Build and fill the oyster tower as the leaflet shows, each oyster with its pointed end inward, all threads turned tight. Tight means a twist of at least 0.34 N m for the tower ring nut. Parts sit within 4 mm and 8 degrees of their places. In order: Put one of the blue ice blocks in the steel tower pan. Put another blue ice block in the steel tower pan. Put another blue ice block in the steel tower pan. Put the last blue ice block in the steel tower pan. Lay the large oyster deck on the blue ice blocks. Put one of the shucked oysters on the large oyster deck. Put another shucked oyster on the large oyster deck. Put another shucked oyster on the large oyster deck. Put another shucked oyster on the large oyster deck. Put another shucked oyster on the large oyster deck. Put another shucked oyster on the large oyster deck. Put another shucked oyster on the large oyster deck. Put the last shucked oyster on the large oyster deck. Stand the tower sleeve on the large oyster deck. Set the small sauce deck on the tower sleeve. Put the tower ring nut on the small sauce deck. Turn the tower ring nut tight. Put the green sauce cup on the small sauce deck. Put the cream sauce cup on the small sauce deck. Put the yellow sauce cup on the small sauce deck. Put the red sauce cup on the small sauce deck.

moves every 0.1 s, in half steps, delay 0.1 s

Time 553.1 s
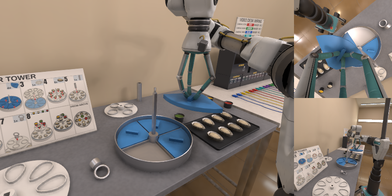C523 R538555372500600501413500550006t500482698i504503699m496503699e574505448

R388564423498448502500
R388578443500460502500
R390592469500474502500
R396602488
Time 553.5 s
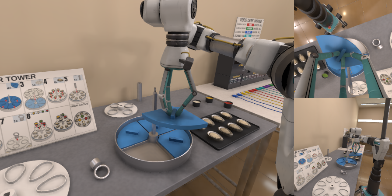C523 R521566362500600500404500527006t500482698i504503699m496503699e556510440

R406610507
R420610520e494560501
R442596522
R462576518
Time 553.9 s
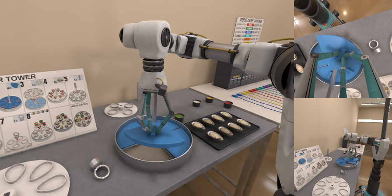C523 R507583363500600500403500525006t500482698i504503699m496503699e552520439

R481548510
R492526503
R498510500
hold
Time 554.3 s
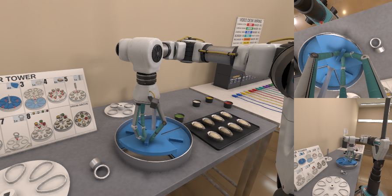C523 R505590365500600500403500525006t500482698i504503699m496503699e553523439

hold
hold
hold
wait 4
R504512496
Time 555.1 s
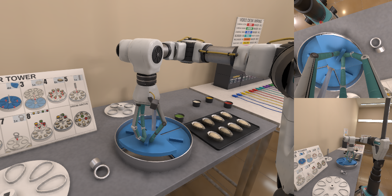C523 R505590365500600500403499525006t500482698i504503699m496503699e553523439

R505528493
R505546493
R504554496
R502552496
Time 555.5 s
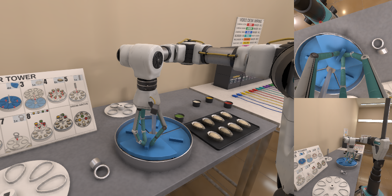C523 R505596365500600500403500525006t500482698i504503699m496503699e553526439

R502544496t500512496i485491493m514491493
R502530498t500504499i495497498m505497498
Rt500499500i501500500m499500500
R502504498t500499500i501501500m499501500
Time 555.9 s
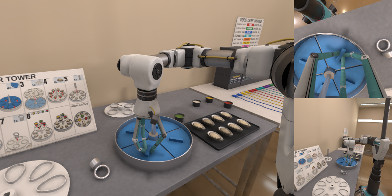C523 R505602365500600500403499525008t500481699i505503699m495503699e553529439

Rt500499500i502501500m498501500
Rt500498500i502501500m498501500
Rt500494500i507504500m493503500
Rt500489501i516509501m484509501
Rt500488501i518510501m482510501
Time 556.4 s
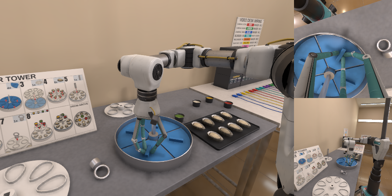C523 R505602365500600500403499525022t500475699i512507698m488507699e553529439

Rt500490501i516508501m484508501
Rt500499501i507503501m493503501
Rt500503500i499499500m501499500
Rt500504500m504498500
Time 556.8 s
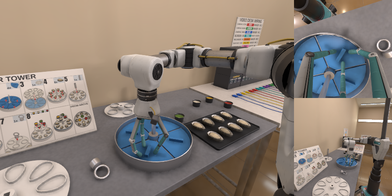C523 R505602364500600500403500525046t500468700i524514699m475514700e553529439

Rt500505500i496498500
Rt500505500
hold
Rt500501500i498499500m502499500
Rt500507498i490494497m510494497
